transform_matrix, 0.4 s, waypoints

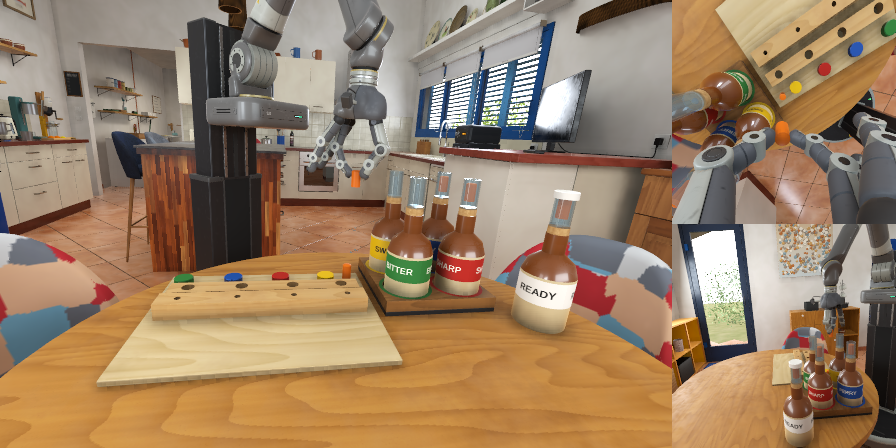R 522 -86 279, -3 -1 -100, -98 -21 3, 16, tips 0 -23 175, 30 98 175, 0 16 178, -30 106 171. Camera 936 -707 348, -58 77 -26, 79 61 5
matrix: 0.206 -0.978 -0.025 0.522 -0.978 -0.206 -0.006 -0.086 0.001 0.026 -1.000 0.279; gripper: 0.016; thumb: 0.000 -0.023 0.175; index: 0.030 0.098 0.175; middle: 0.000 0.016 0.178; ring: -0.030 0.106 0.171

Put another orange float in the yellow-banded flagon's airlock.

matrix: 0.254 -0.967 -0.034 0.574 -0.967 -0.254 -0.011 -0.021 0.002 0.035 -0.999 0.340; gripper: 0.001; thumb: 0.000 -0.016 0.173; index: 0.030 0.094 0.176; middle: 0.000 0.006 0.174; ring: -0.030 0.108 0.170
